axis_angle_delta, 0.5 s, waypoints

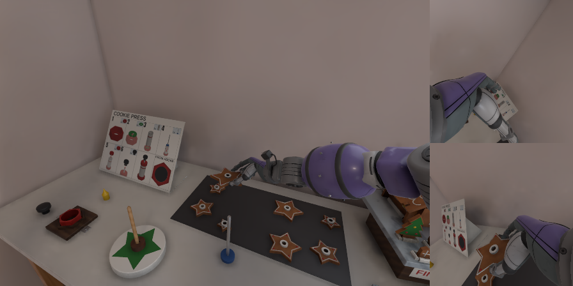R 711 -191 149, 28 75 -59, 94 -35 0, 41, tips 15 8 124, 15 85 125, 6 44 63, -10 42 56. L 483 240 594, 52 -76 -40, -83 -56 0, 96, tips 15 12 123, 21 -106 124, 4 -106 125, -13 -107 122. Base. Camera 168 -18 549, 88 -18 -44, -20 -98 0

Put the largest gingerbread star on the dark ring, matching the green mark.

right position: -2.0 9.0 8.1; rotation: 0.44 -0.18 -0.88 4.3; gripper: 2.6; thumb: 0.1 1.5 -0.1; index: 0.1 -1.5 -0.1; middle: 0.0 0.1 -0.1; ring: 0.0 0.1 -0.1
left position: 0.0 0.0 0.0
